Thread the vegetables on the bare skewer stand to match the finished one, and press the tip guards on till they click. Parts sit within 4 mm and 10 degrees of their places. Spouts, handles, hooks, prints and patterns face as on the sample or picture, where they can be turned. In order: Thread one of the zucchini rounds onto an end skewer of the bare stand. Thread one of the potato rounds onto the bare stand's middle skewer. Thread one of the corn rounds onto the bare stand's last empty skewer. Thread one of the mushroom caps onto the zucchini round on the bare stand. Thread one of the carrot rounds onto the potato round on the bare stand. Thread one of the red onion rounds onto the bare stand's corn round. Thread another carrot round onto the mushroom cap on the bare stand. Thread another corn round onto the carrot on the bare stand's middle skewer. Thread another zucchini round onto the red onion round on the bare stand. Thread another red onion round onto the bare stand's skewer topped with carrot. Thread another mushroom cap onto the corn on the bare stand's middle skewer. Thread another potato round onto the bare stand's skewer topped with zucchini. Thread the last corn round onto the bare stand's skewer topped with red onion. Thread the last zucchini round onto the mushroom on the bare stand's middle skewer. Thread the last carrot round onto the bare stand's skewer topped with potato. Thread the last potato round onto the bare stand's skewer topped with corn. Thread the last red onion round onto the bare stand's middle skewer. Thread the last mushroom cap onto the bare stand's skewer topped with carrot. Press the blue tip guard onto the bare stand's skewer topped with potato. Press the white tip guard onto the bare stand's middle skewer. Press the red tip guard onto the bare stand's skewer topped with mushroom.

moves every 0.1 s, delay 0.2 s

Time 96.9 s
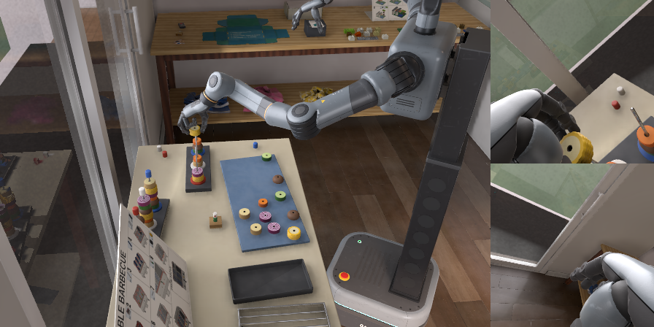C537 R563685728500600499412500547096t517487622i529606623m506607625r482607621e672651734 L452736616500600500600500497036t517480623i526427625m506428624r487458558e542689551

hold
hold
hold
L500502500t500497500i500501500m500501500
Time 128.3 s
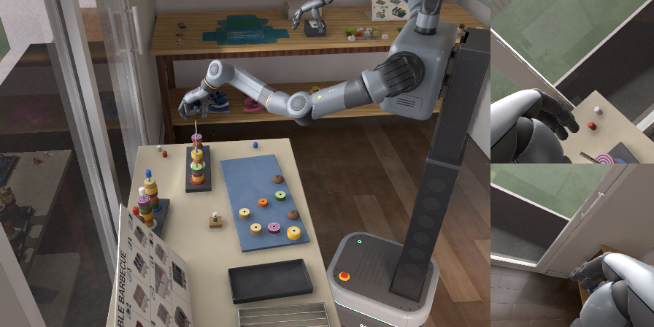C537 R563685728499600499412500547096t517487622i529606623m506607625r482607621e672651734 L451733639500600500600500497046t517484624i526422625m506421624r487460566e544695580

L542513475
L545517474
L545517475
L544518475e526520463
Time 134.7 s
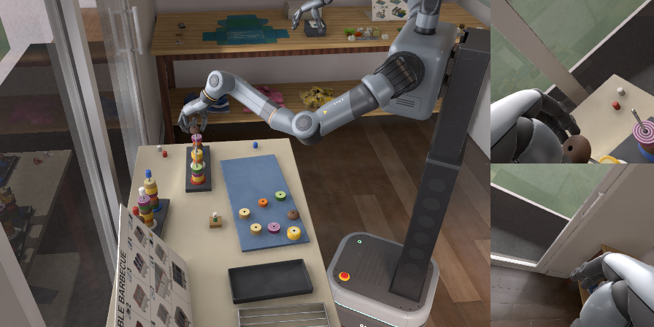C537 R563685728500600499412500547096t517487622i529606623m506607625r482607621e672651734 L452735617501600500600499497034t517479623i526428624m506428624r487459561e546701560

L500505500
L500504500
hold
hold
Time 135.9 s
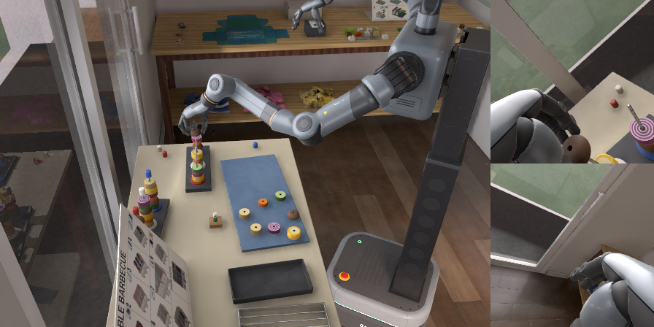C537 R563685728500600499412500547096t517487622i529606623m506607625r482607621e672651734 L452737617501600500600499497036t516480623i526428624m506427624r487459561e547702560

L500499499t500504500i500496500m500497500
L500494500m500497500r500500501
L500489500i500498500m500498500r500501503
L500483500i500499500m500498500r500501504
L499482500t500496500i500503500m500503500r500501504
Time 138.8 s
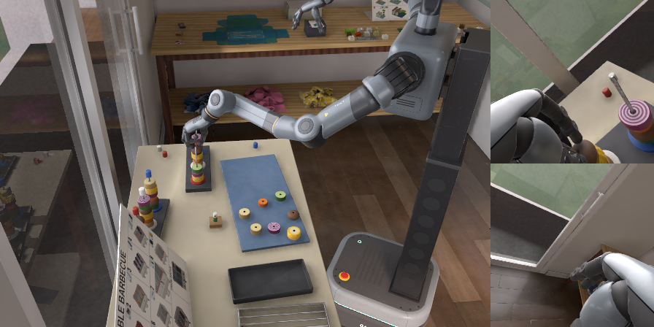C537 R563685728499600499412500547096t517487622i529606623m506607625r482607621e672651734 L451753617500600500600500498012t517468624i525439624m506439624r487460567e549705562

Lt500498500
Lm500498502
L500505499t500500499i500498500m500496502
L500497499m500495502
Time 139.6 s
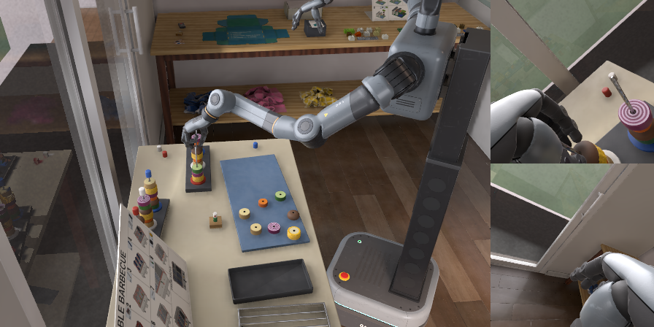C537 R563685728500600499412500547096t517487622i529606623m506607625r482607621e672651734 L451751617500600500600500498015t517468623i525437624m506436626r487460567e549705562

L503459483500502500500t500509500e495488482
L505473468500504500500
L509486454500505499500
L516496447500505499500
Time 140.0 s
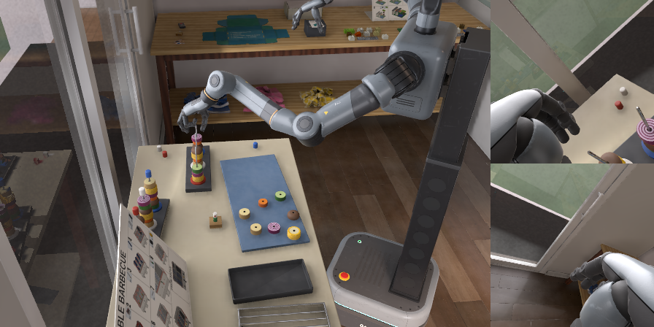C537 R563685728500600499412500547096t517487622i529606623m506607625r482607621e672651734 L452731613500600500600500497040t516481623i526425624m506425625r487460567e547700556

R500499499 L523500448500505500500
L527503451500506500500
L529506454500506500500
L531511456500506499500
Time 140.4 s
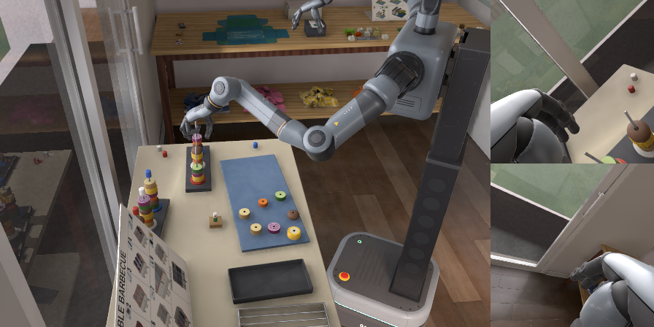C537 R563685727500600499412500547096t517487622i529606623m506607625r482607621e672651734 L459728592500600501599500489042t516483623i526424624m506424625r487460567e554702537

L532516457500505499500
L532521459500505499500
L532526462500505499500
L531530466499505500500e541500475
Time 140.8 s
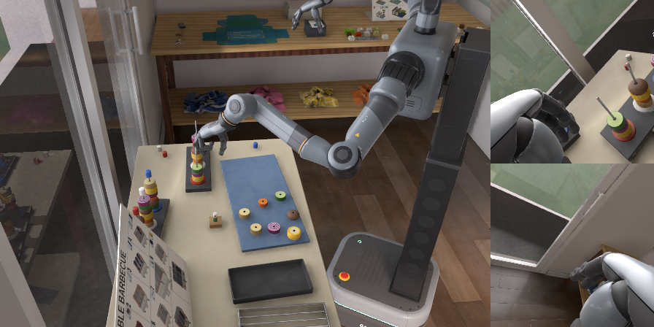C537 R563685728500600499412500547096t517487622i529606623m506607625r482607621e672651734 L472732572500600501598500480042t516483623i526424624m506424625r487460567e570704519

L531534470499506500500
L530537472500506499500
L529539474500505499500
L524538478500504500500
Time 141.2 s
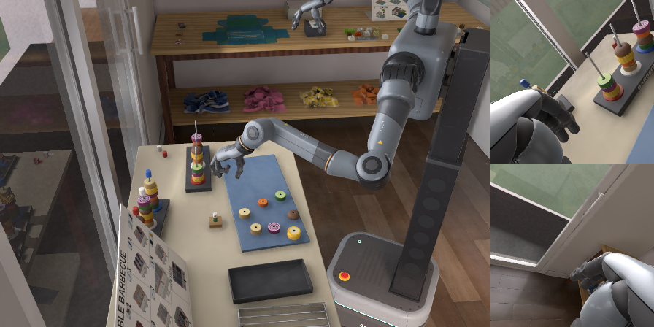C537 R563685728500600499412500547096t517487622i529606623m506607625r482607621e671651734 L485745557500600500596500472042t516483623i526424624m506424625r487460567e588705508

L518533484500503500500
L510525492500502500500
L503517498
L500509500
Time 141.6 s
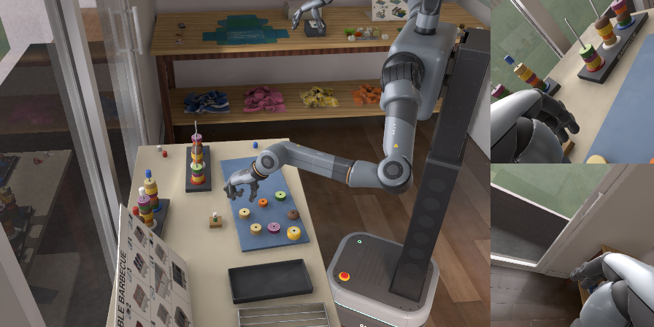C537 R563685727500600499412500547096t517487622i529606623m506607625r482607621e671651734 L496761547500600501594500466042t516483623i526424624m506424625r487460567e601706505

hold
hold
hold
hold
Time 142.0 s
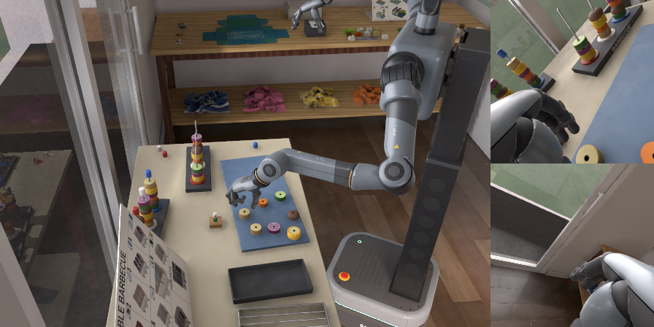C537 R563685728500600499412500547096t517487622i529606623m506607625r482607621e671651734 L497765547500600501594500465042t516483623i526424624m506424625r487460567e602707505

L500509499
L499517499
L500520499500500499500
L500519500t500496500i500502500m500503500
L500515500t500494500i500504500m500505500
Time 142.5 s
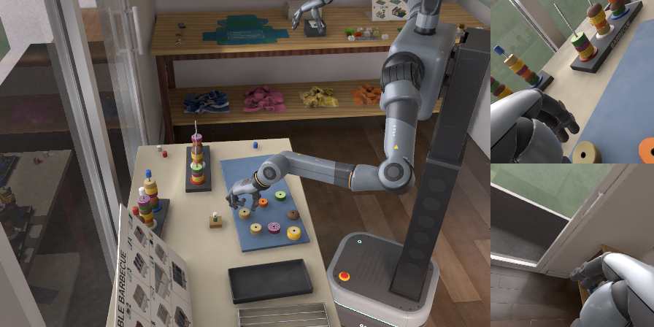C537 R563685728500600499412500547096t517487622i529606623m506607625r482607621e672651734 L496769546500600501594500465042t516483623i526424624m506424625r487460567e602708506

L500510500m500505500
L500504500t500496500i500504500m500505500
Lt500501500i500504500m500502500
Li500501500m500500499
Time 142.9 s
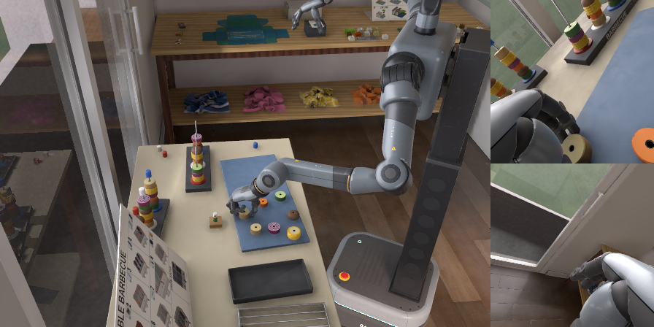C537 R563685728500600499412500547096t517487622i529606623m506607625r482607621e672651734 L496776547501600501594499465034t516478623i526427624m506428625r487460567e601710508

Lt501497499m500502499r500500499
Lt501491499i500501500m500503499r500500497
Lt501492499
L500499500i500502499r500500497
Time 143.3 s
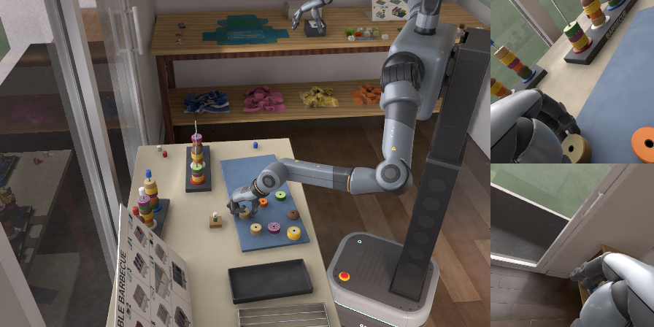C537 R563685728500600499412500547096t517487622i529606623m506607625r482607621e672651734 L496776547501600501594499465033t516479623i526429624m506429624r487460567e601710508

L500492500i500504499m500504499r500500497
L499482501t500493499m500505499r500500497
L494469506r500500497
L488461513r500500497
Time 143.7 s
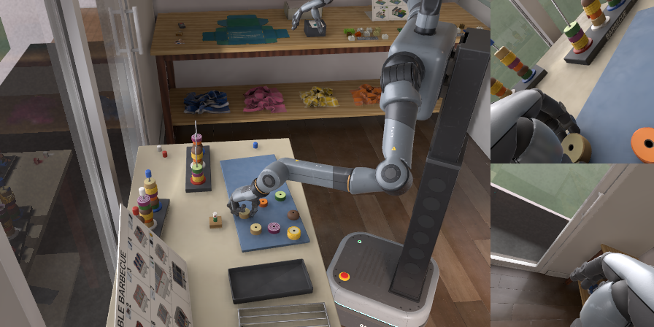C537 R563685728500600499412500547096t517487622i529606623m506607625r482607621e671651734 L497775547501600501594499465031t517477623i526428624m506429624r487460563e601710508

L479463523
L472470530500501500500r500499497
L468472533
L468472534
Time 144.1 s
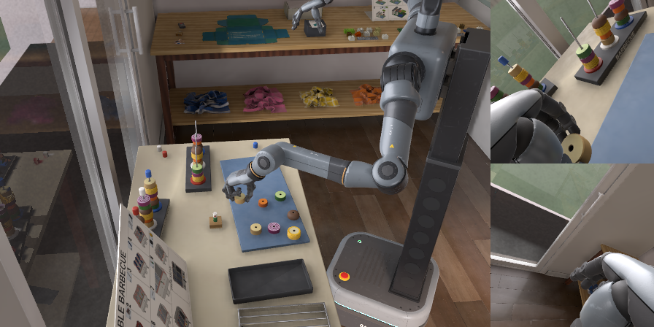C537 R563685727499600499412500547096t517487622i529606623m506607625r482607621e671651734 L492760552501600501594500465031t517477623i526429624m506430624r487460559e596707507

L469471533t500492499r500499499
L470470532
R501500500 L470471532t501491499i500504500r500499499
L469472534t501491498r500499499
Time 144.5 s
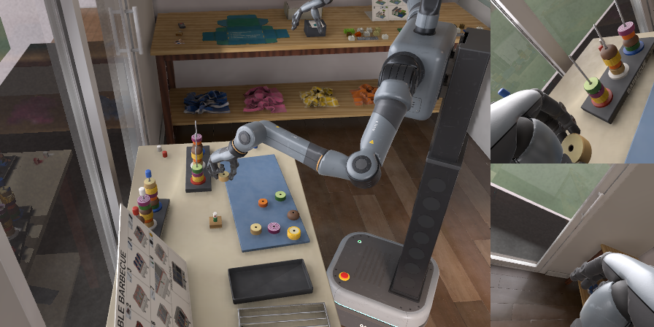C537 R563685728500600499412500547096t517487622i529606623m506607625r482607621e671651734 L478748567501600500593499464031t517477623i526429624m506430625r487459557e579707514

L468475535500501500500m500505499
L468479535t501490498
L470486532i500505499
L475493527m500506498
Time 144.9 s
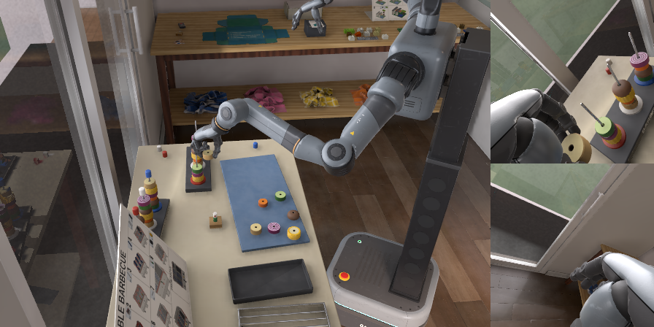C537 R563685727500600499412500547096t517487622i529606623m506607625r482607621e672651734 L464736581501600500593499464031t517476623i526429625m506430625r486457556e562703526

L484500517
L493506508
hold
L500502499
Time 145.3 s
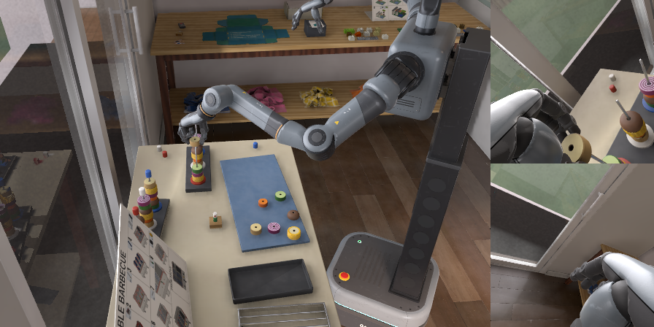C537 R563685728500600499412500547096t517487622i529606623m506607625r482607621e672651734 L454732593501600500593498463030t517476623i526429625m506430625r486457556e552700539

hold
hold
L502503501
L503507501
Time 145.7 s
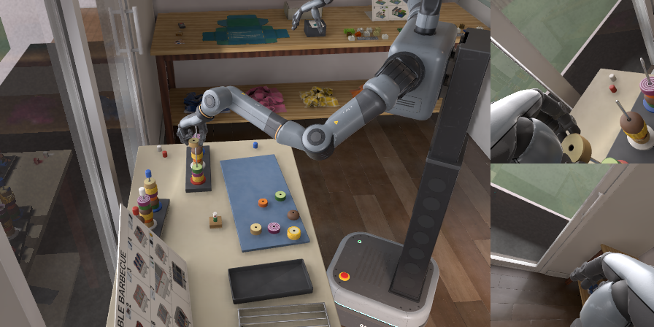C537 R563685727500600499412500547096t517487622i529606623m506607625r482607621e672651734 L453734594501600500593499463030t517476623i526429625m506430625r486457556e552701540

L502508500
L500507499
L500507500
L500507500
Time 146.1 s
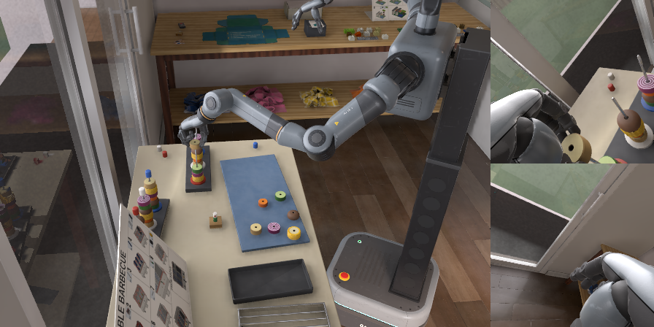C537 R563685728500600499412500547096t517487622i529606623m506607625r482607621e672651734 L454736594501600500593499463030t517476623i526429625m506430625r486457556e552702539

hold
hold
L500505500
hold
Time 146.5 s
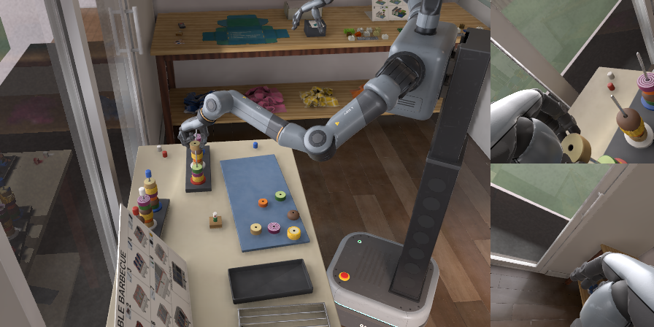C537 R563685728499600499412500547096t517487622i529606623m506607625r482607621e672651734 L454737594500600500593500463030t517477623i526429625m506430624r486457556e553702540

Lt500493498i500503499m500503499
L500503500t500498500i500501500m500501500
L500501500t500501500i500499500m500499500
Lt500501500i500499500m500499500
Lt500502500i500498500m500498500
Lt500502500i500497500m500497500
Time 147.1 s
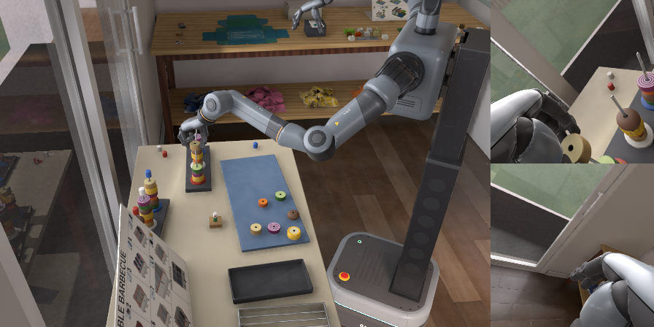C537 R563685728500600499412500547096t517487622i529606623m506607625r482607621e672651734 L453737594501600500593499463033t516478623i526428625m506429624r486457556e553702540

L500500500t500504500i500496500m500495500
L500495500r500500501
L500488500r500501505
L500482500
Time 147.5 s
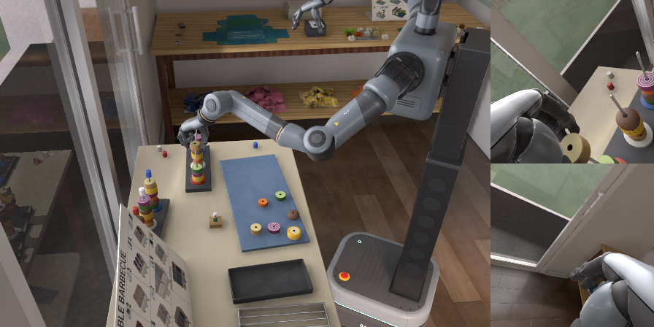C537 R563685728500600499412500547096t517487622i529606623m506607625r482607621e672651734 L454737594501600500593499463039t516481623i526425625m506425624r486457556e553702540

L500480501t501496500i500502500m500503500r500502509
L500487501t501491500i499508500m500508500
Lt501488500i499511500m500512500
L500501500t500489500i499511500m500512500
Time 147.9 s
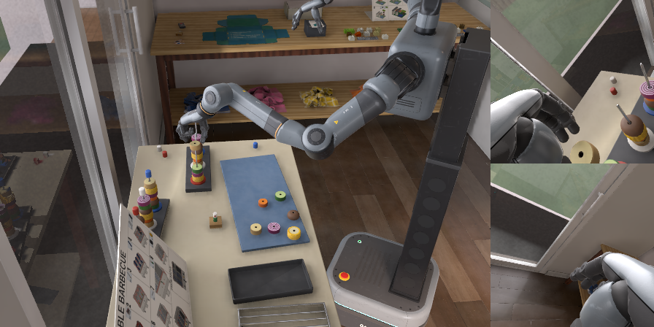C537 R563685728500600499412500547096t517487622i529606623m506607625r482607621e672651734 L454730594501600500593499463039t517481623i526425624m506425624r487459564e551700539

L500502500t500498500i500501500m500501500
L500502500t500495499i500502499m500502499r500500498
L500502500t500499500i500503500m500502500r500500501
Lt500499500i500502500m500502500r500500501
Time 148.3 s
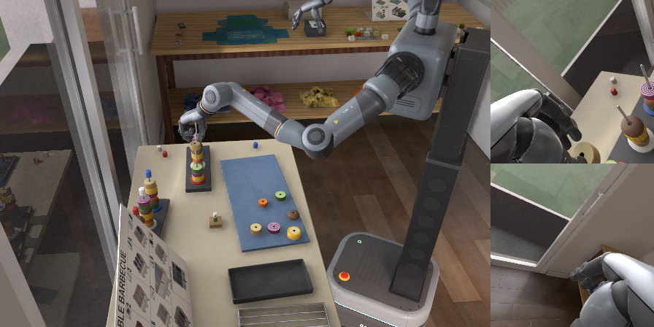C537 R563685728500600499412500547096t517487622i529606623m506607625r482607621e672651734 L453730594501600500593499463019t517471623i525434625m506435625r487459566e551700539

L500502500500500501500t500497499i500503499m500503499r500500499
Lt500501500i500499500m500499500r500501500
L501502500t500498500i500501500m500501500r500500499
L501505500t500495499i500503500m500503500r500500498
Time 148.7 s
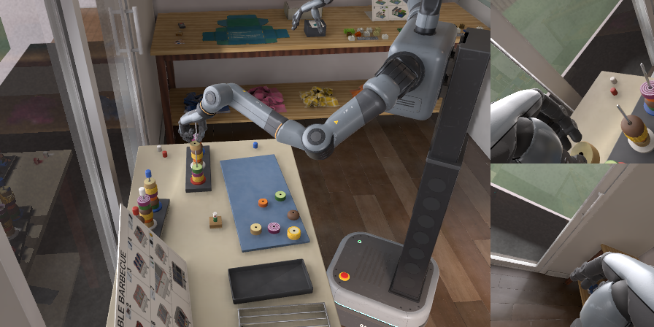C537 R563685728500600499412500547096t517487622i529606623m506607625r482607621e672651734 L453731594500600500593500463013t517468623i525438624m506438624r487459566e551700539

L500510500t501491498i500505499m500505499r500500497
L500516500t500502500i500499500m500499500r500500501
L500525500t500500501i500499500m500499500
L500533499500500499500t500498500i500501500m500500501r500499499
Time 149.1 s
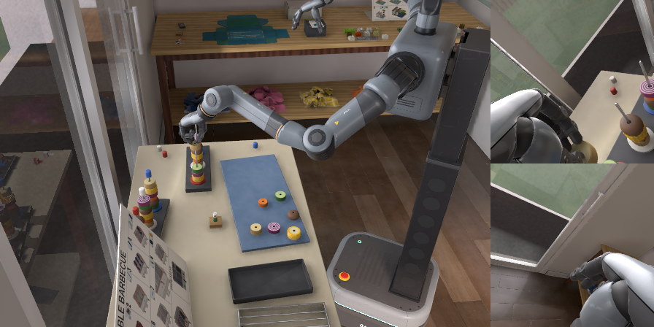C537 R563685728499600499412500547096t517487622i529606623m506607625r482607621e672651734 L453733594499600500593501463005t518463622i525440624m506442623r487460564e552701539

L500538499t500496499i500502500m500501501r500500497
L500540499t500496499r500500497
L500541498t500498500r500500497
L499539498t499501501i500499500m500498501r500500497
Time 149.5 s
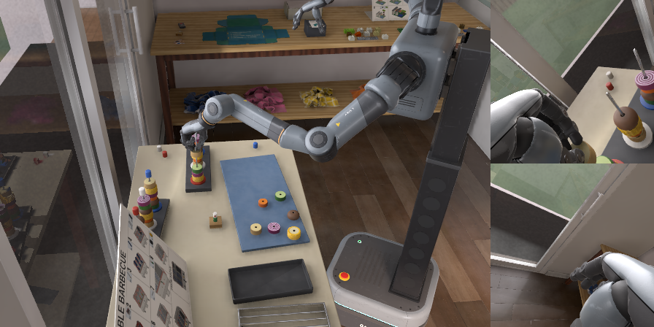C537 R564685727499600499412500547096t517487622i529606623m506607625r482607621e672651734 L454742595499600501593502463001t518461621i525442623m506444622r487459563e553704540

L498536498t499504502i500498501m500497502
L498530497t499505502i500497501m500496502r500499498
L499524497r500499500
Lt499506502i500497501r500500501
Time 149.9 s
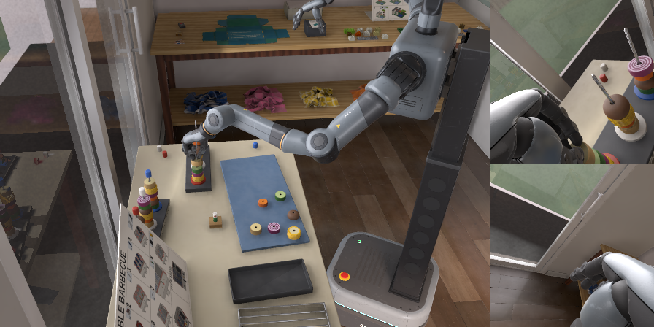C537 R564685728499600499412500547096t517487622i529606623m506607625r482607621e672651734 L454751595499600501593502463000t518460621i525442623m506444622r487460560e555707542

Li500497501m500496502r500500503
hold
Lr500500503
Lt498506502m500496502
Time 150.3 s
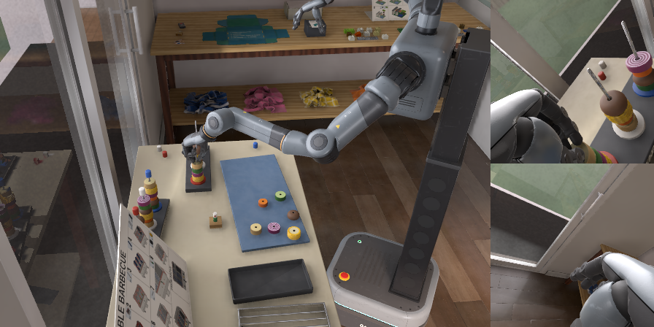C537 R564685728499600499412500547096t517487622i529606623m506607625r482607621e672651734 L454754595499600501593501463002t518461622i525442623m506443622r487459562e555707543

L499514497r500501502
L499515497i500496501
L499518497
L499521497r500500501
L500522497
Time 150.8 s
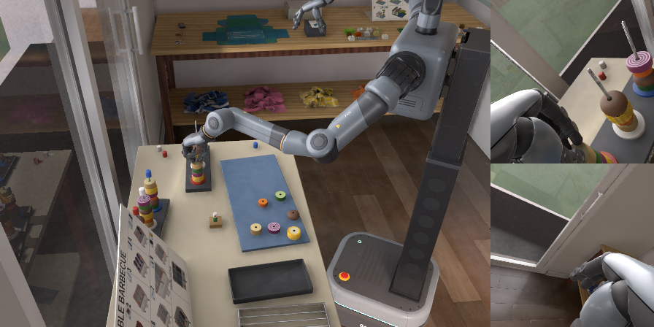C537 R564685728499600499412500547096t517487622i529606623m506607625r482607621e672651734 L454754595499600501593502463002t518461622i525441623m506443623r487460564e555707543

L500523497t499506502
hold
hold
L499513497
